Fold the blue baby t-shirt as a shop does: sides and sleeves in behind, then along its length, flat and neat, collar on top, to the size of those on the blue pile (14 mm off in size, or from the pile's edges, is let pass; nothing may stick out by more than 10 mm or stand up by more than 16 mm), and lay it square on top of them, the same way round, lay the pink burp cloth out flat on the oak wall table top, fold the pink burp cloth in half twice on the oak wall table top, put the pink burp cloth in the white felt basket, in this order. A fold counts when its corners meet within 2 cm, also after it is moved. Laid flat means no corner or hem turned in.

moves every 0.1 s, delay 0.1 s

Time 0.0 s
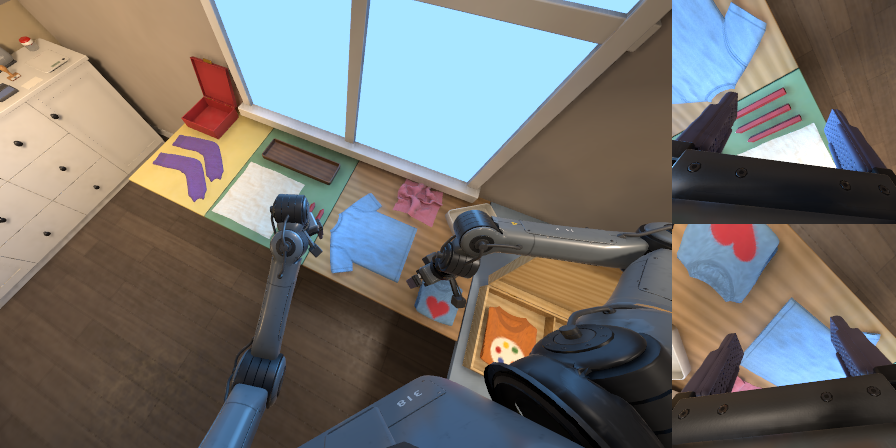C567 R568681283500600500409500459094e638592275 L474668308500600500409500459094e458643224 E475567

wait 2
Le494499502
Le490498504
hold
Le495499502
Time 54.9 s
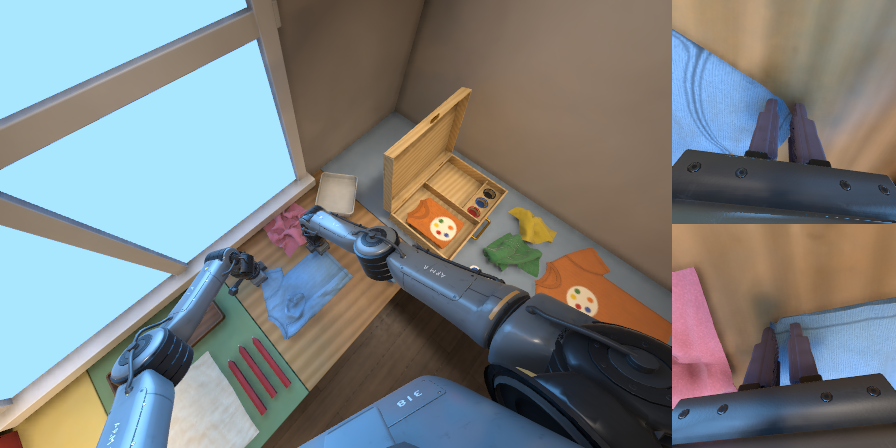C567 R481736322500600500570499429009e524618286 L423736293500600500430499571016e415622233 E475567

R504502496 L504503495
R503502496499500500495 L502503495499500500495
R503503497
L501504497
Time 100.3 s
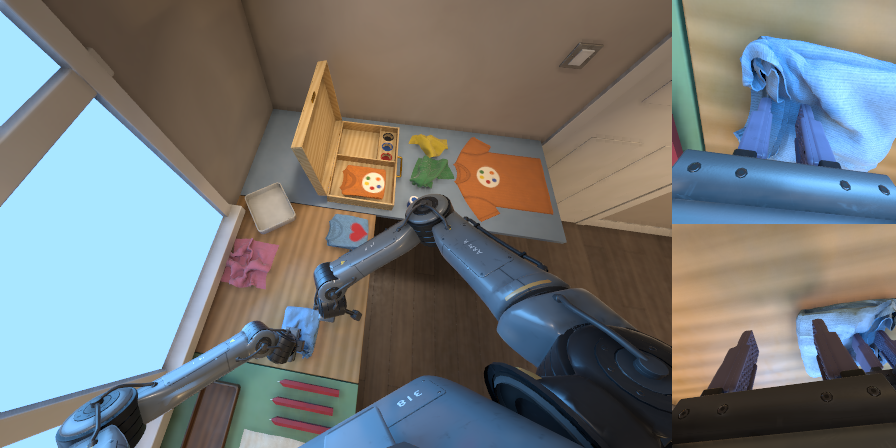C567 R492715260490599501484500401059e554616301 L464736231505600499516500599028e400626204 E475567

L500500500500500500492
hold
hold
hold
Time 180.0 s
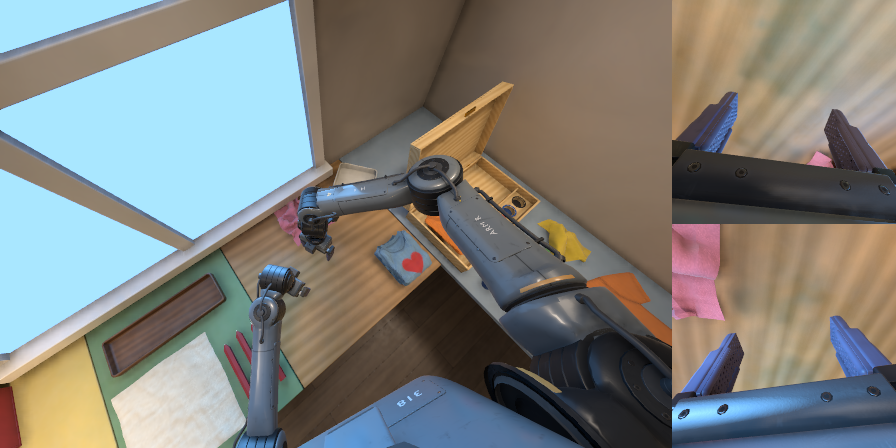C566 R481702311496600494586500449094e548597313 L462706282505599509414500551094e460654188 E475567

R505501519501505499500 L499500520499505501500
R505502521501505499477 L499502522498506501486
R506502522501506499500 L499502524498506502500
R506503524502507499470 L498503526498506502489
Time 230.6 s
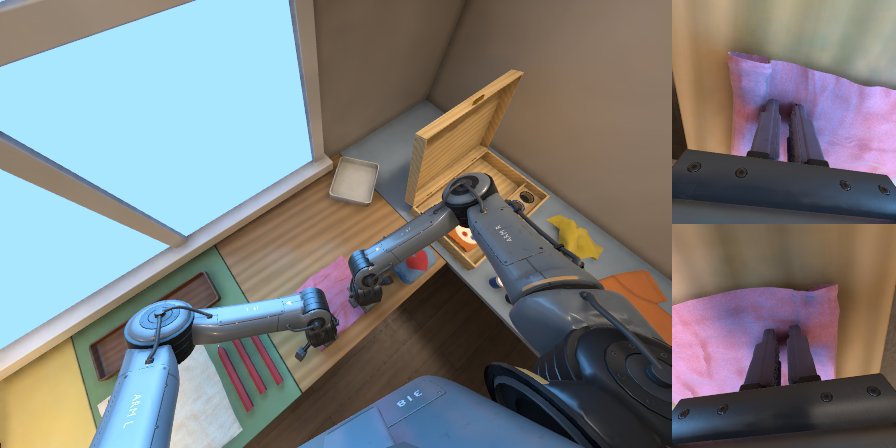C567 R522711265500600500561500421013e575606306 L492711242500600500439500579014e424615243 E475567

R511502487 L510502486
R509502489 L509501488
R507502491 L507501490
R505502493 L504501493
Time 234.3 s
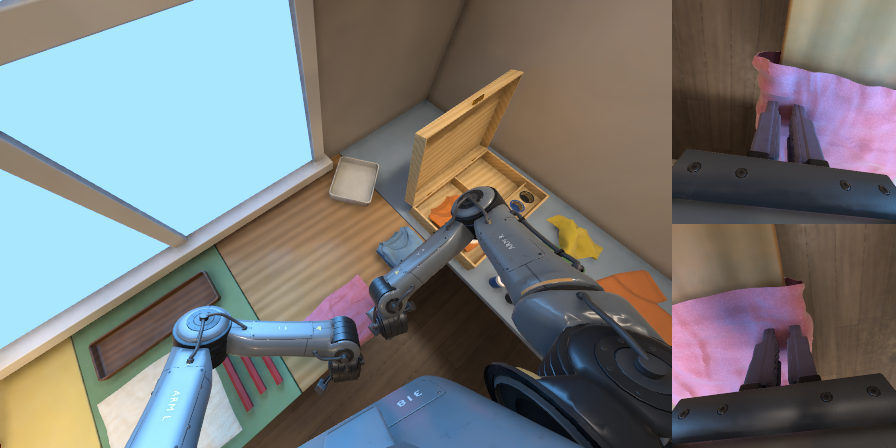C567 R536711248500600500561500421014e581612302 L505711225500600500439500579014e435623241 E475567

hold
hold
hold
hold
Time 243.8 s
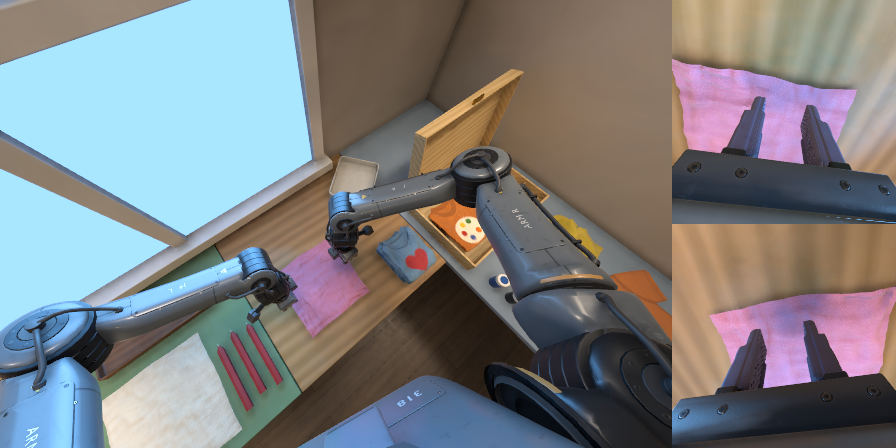C567 R506693300500600501561500421042e571592312 L462693267500600500439500579040e401591241 E475567

R505500493 L505500493
L502500497500500500503
R500500501 L500500500
hold
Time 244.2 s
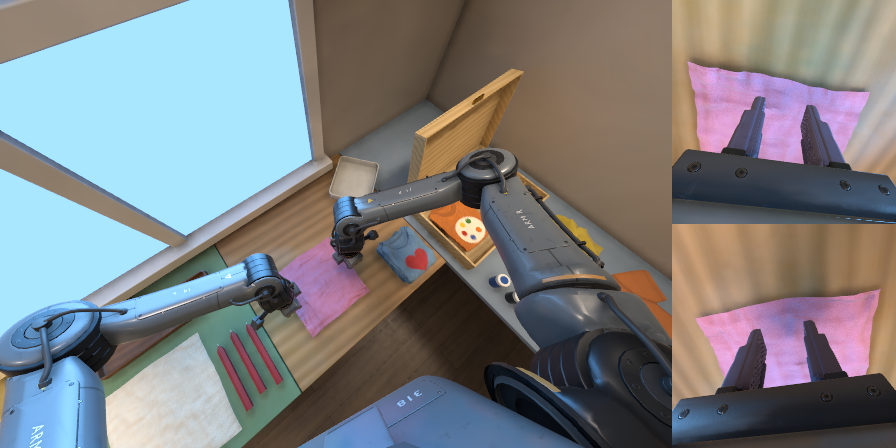C567 R509693297500600500561500421042e574593312 L464693263500600500439500579040e402592241 E475567

hold
hold
hold
hold
hold
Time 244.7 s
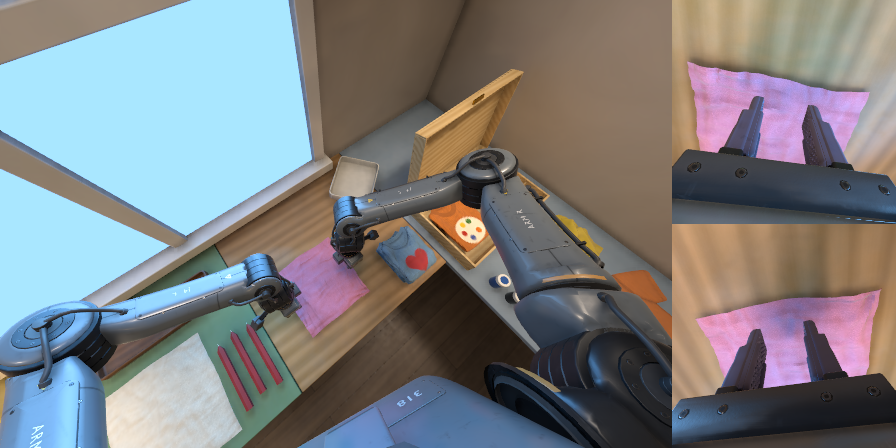C567 R509693297500600500561500421042e574593312 L464693263500600500439500579043e402592241 E475567

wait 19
R500504500 L500503500
R500508500 L500508500
R500511500 L500511499
R500513500 L501512499
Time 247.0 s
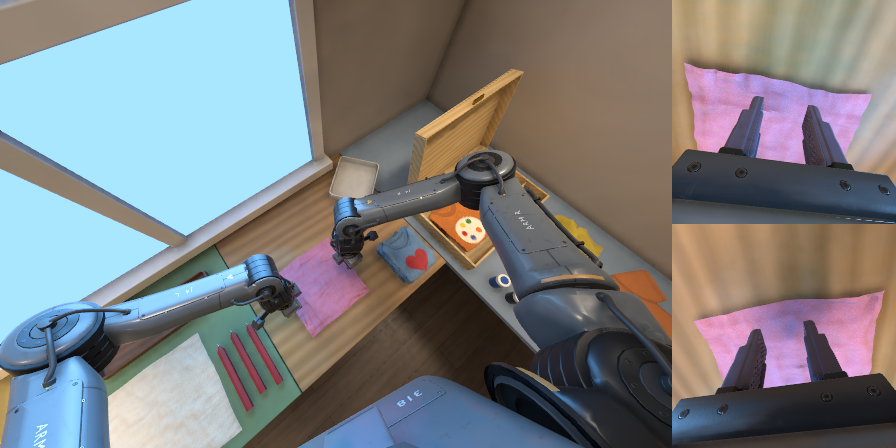C567 R509695297500600500561500421042e574594312 L464695263500600500439500579043e402593241 E475567

R500515500 L501514500
R500515500 L501516500
R501516500 L500516500
R501516500 L500516499
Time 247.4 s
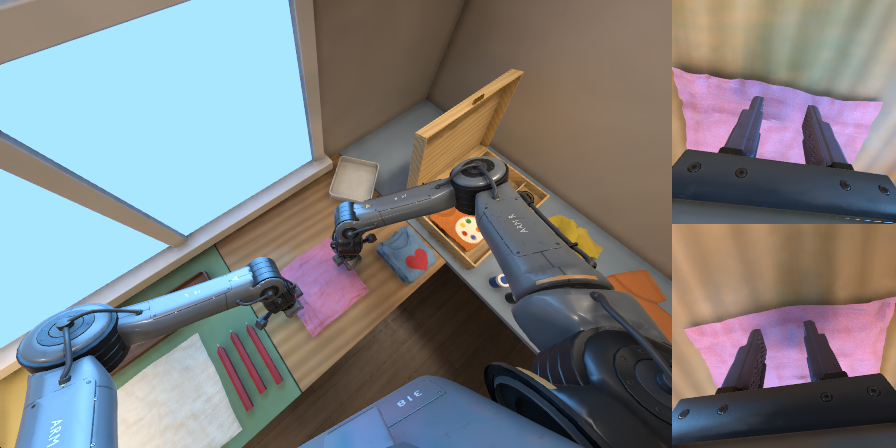C567 R509703297500600499561500421042e573598310 L465703263500600500439500579043e404598240 E475567

R500515500 L500515499
R500513500 L501513500
R500511501 L500511499
R500509501 L500509500
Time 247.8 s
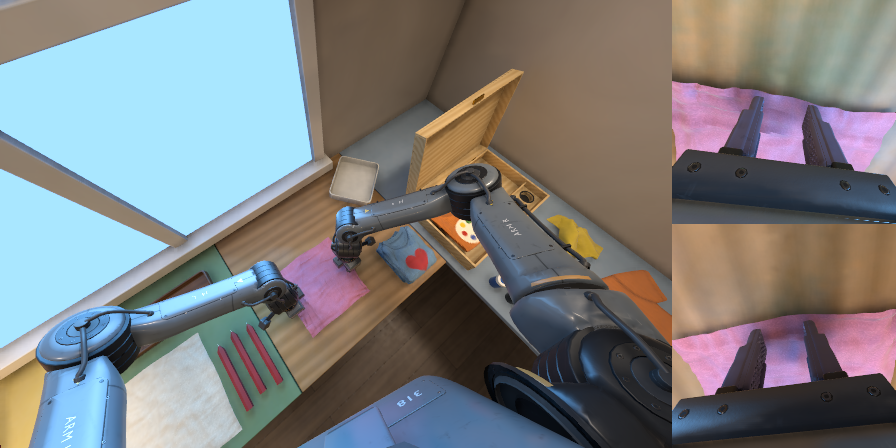C567 R509709298500600500561500421042e572601309 L465709263500600500439500579043e405601239 E475567

R500505500 L500505500
hold
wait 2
R500501500 L500501500
R500503500 L500503500
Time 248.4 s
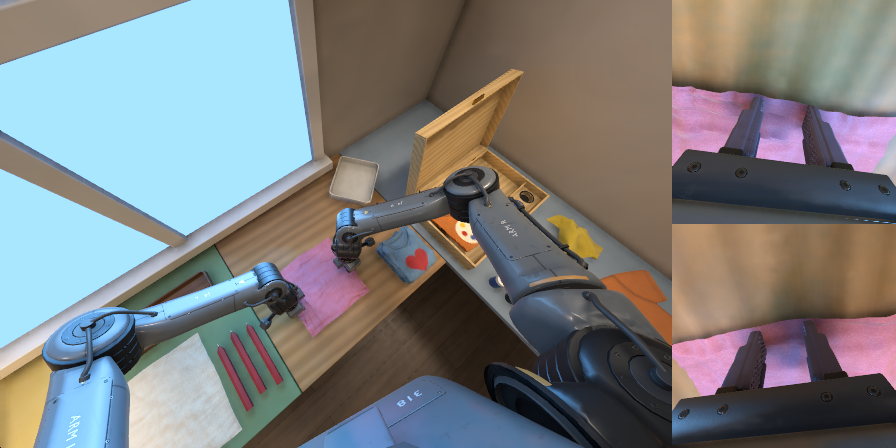C567 R509710298500600500561500421042e572602309 L465710263500600500439500579043e406602239 E475567

R500503499 L500503500
R500503500 L500503500
R500503500 L500503500500500500497
R500503500500500500495 L500503500500500500505
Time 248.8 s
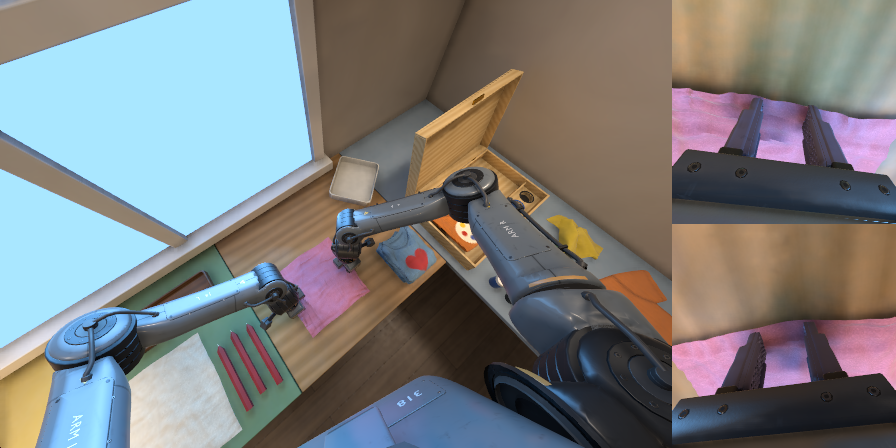C567 R509711298500600500561500421041e572603308 L465711263500600500439500579043e406603239 E475567

hold
hold
R500502500 L500503500500500500490
R500502499500500500495 L500503499500500500495
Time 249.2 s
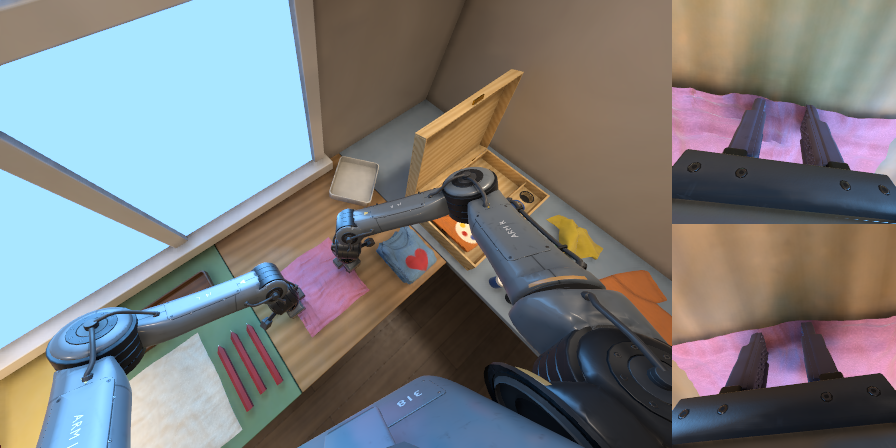C567 R509711298500600500561500421037e571603308 L465711263500600500439500579038e406603239 E475567

L500502499
hold
hold
L500503499
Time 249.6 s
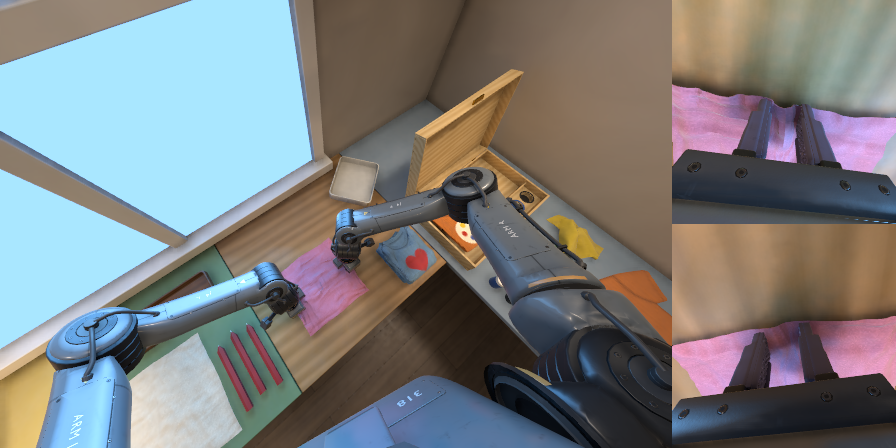C567 R509711298500600500561500421032e571603308 L465711263500600500439500579033e406603239 E475567

hold
R501502499500500500495 L500503499500500500495
hold
R501503499 L500502499
hold
R501502499 L500503499
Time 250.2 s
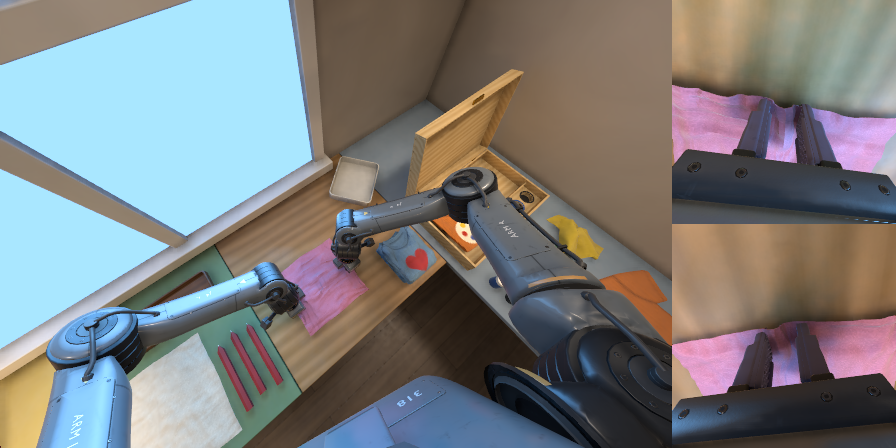C567 R509711298500600500561500421028e571603308 L465711263500600500439500579028e406603239 E475567

hold
R501502499500500500495 L500503499500500500495
hold
R501503499500500500495 L500503499500500500494
hold
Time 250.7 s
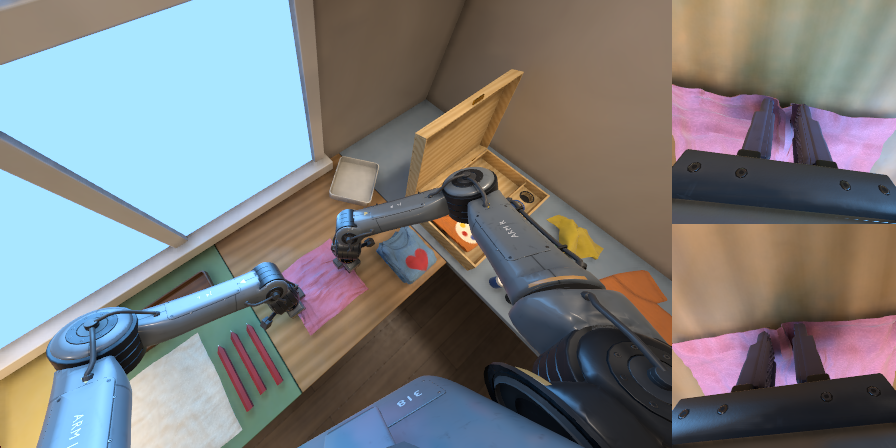C567 R509711298500600500561500421023e571603308 L465711263500600500439500579024e406603239 E475567

R501502499499500500495 L500502498500500500495
hold
R501503499500500500493 L500503499500500500493
R501502499500500499493 L500503499500500500493
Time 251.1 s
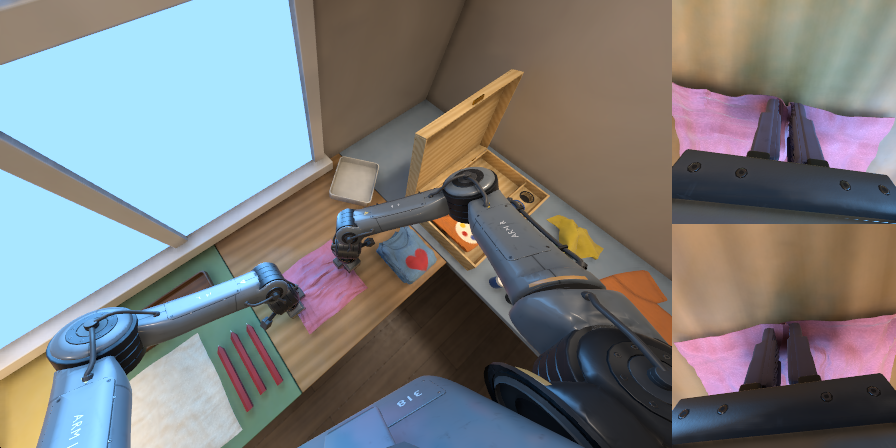C567 R509711298499600500561500421007e572603308 L465711263500600500439500579008e406603239 E475567

R502502498500500499495
L500503498500500500495
hold
hold
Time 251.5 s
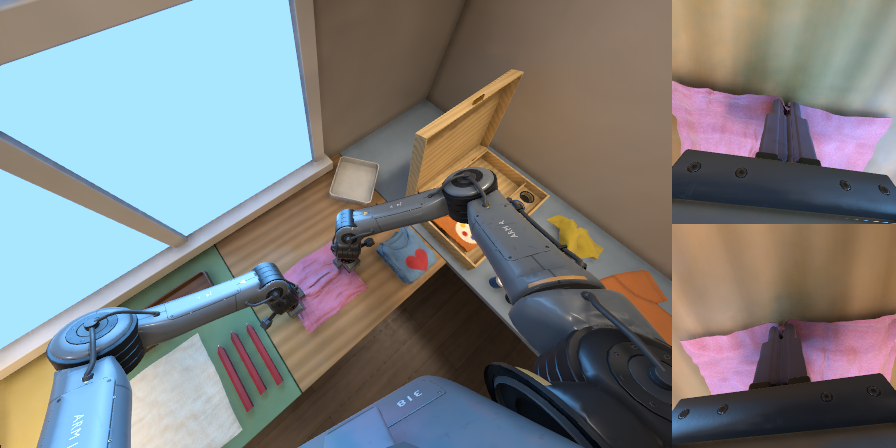C567 R509711298500600500561500421002e571603308 L465711263500600500439500579005e406603239 E475567

hold
R502503498
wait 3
R502502498
hold
hold
R501498499 L500499498
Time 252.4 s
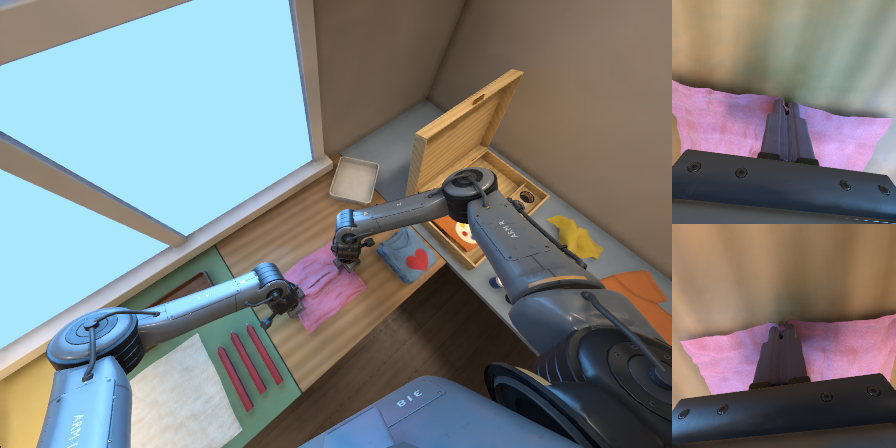C567 R509711298500600500561500421002e571603308 L465711263500600500439500579002e406603239 E475567

R501493499 L500494499
R500488500 L499488501
R499485502 L498484502
R499483502 L499483502
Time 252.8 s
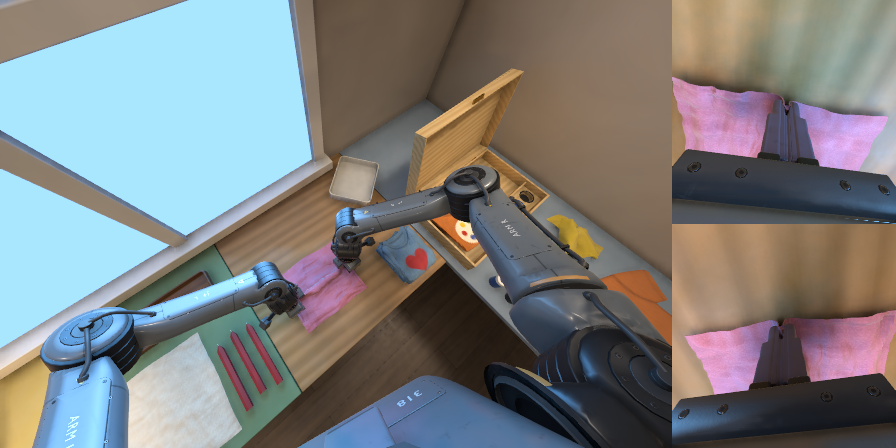C567 R508705301500600500562500421002e571599313 L463705266500600500439500579002e403599242 E475567

R499481501 L498482502
R499480502 L498480503
R497479503 L497479504
R496479505 L496478505
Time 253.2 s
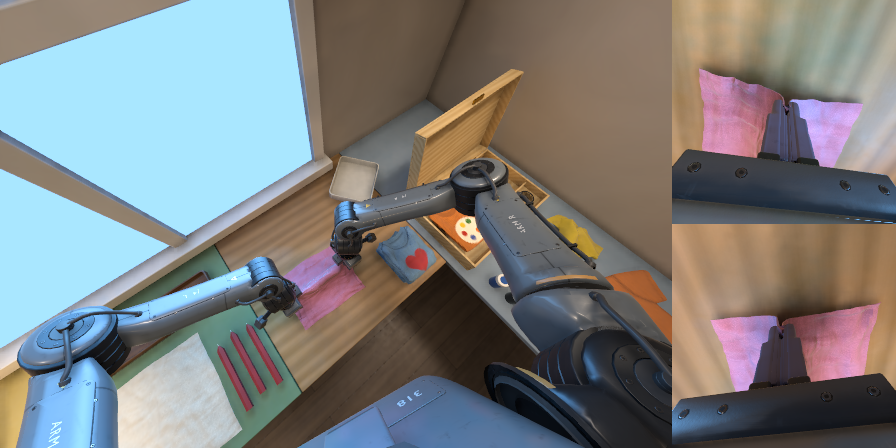C567 R509698298500600500561500421002e573596311 L464699264500600500439500579002e402596240 E475567

R496479506 L496478505e496484503
R496479505 L496479506
R496480506e498485505 L495480506
R495482506e495482506 L495482506
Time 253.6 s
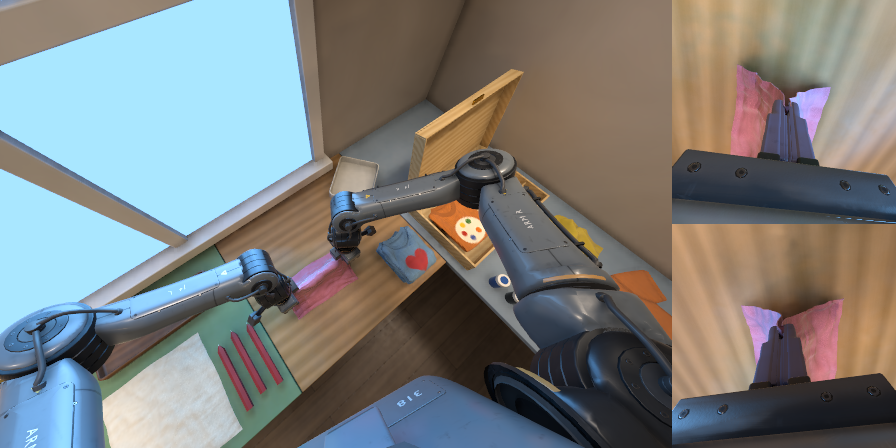C567 R507689301500600500561500421002e573591313 L462689267500600500439500579002e400590240 E475567

R494483506e494479506 L495483507
R495484507 L495484507e498481504
R496486506 L495486507e499479505
R496489505 L496489506e499485503
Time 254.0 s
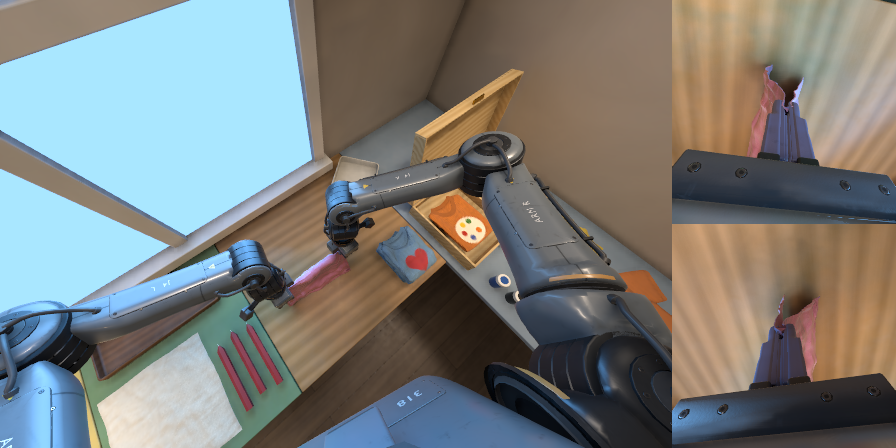C567 R505682303500600500561500421002e571585314 L460682269500600500439500579002e399584241 E475567

R496492504e496490502 L497492504e499491501
R498496503e498490502 L498496502
Re500496501 L499498501
R500500500 L500500500
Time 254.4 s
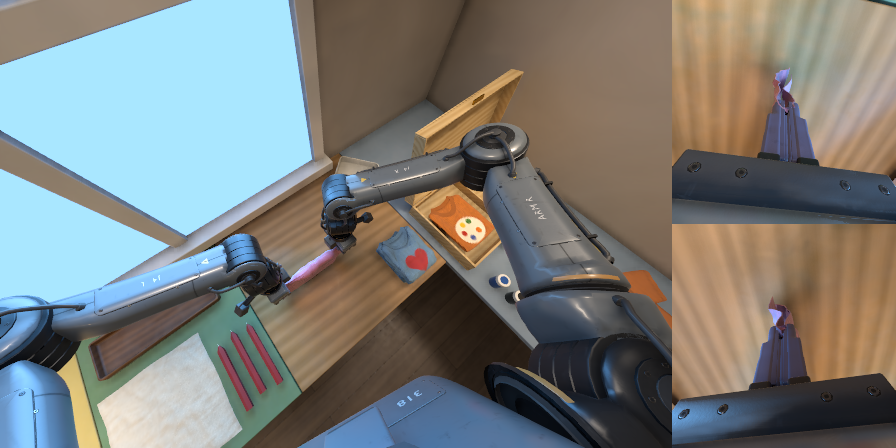C567 R503678305500600500561500421002e570581315 L459679271500600500439500579002e399580242 E475567

hold
hold
hold
hold
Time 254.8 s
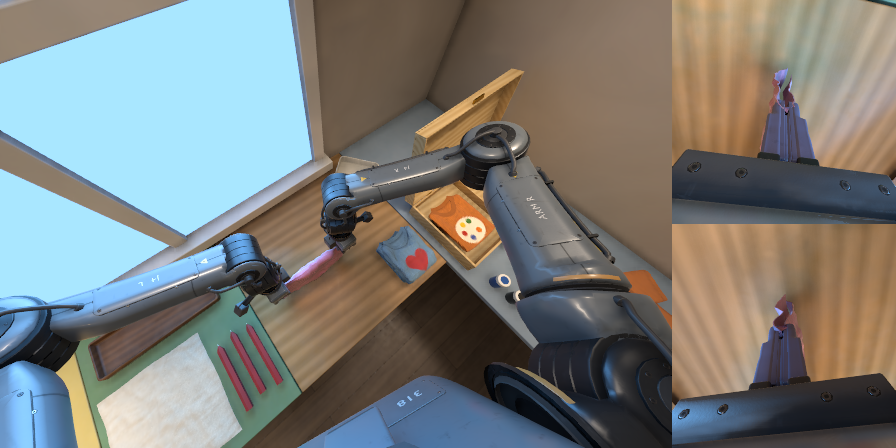C567 R502676309500600500562500421002e568579319 L457677274500600500439500579002e397578245 E475567

hold
hold
hold
hold
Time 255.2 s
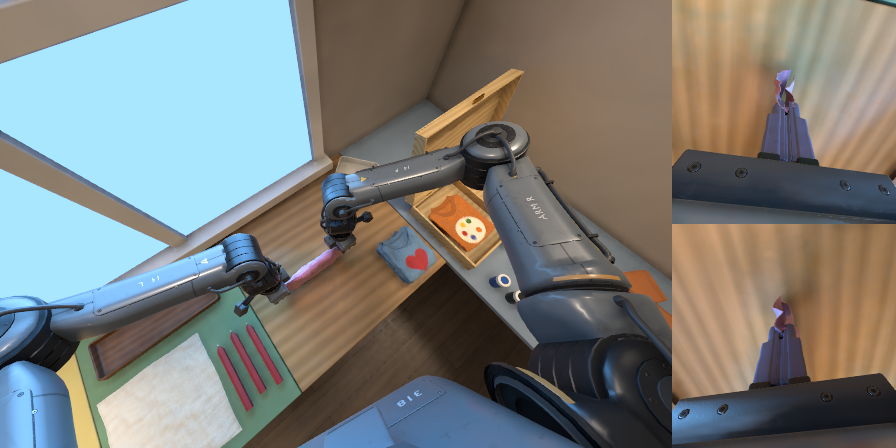C567 R502676309500600500562500421002e568579319 L457677274500600500439500579002e397578245 E475567

hold
hold
hold
hold
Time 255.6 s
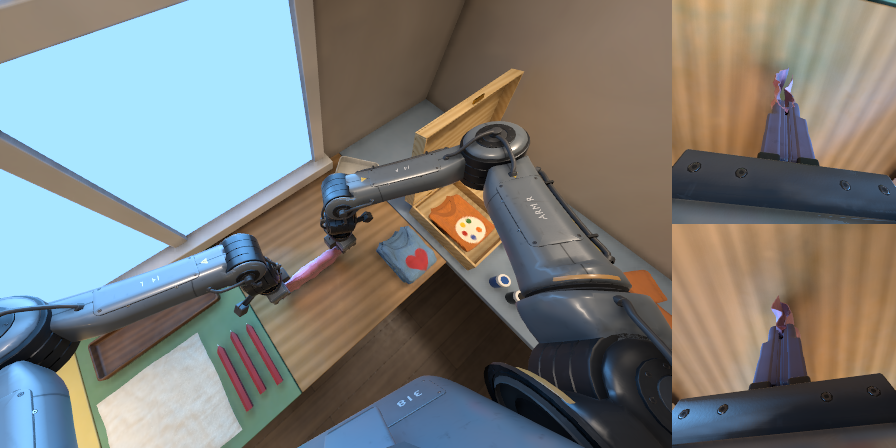C567 R502676309500600500562500421002e568579319 L457677274500600500439500579002e397578245 E475567

hold
hold
hold
hold
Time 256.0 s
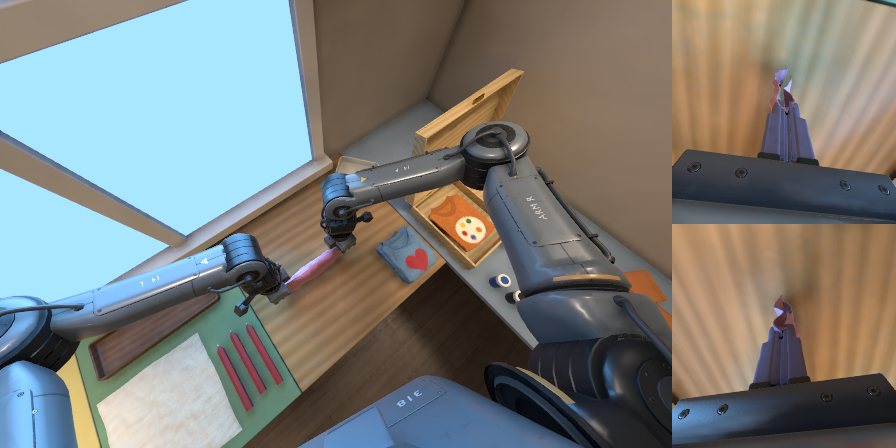C567 R502676309500600500562500421002e568579319 L457677274500600500439500579002e397578245 E475567

hold
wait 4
R502502497500500501500 L502501497
R505503494501500501500 L505503494501500501500
R507505492502500502500 L507505492502500502500
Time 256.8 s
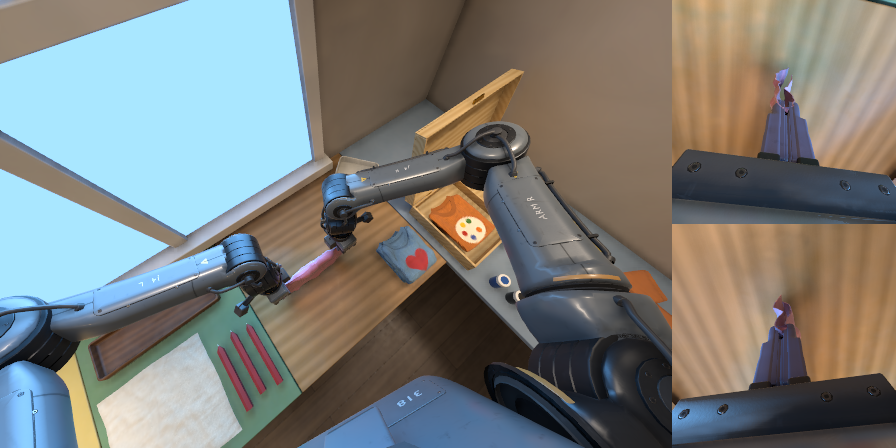C567 R502677308500600500562500421002e569579319 L457677274500600500439500579002e397578245 E475567

R507506491503500502500 L507506492503500502500
R507507490503500502500 L508507491503500502500
R507508489503500503500 L508508489503500503500
R509510489503500503500 L509509488503500503500
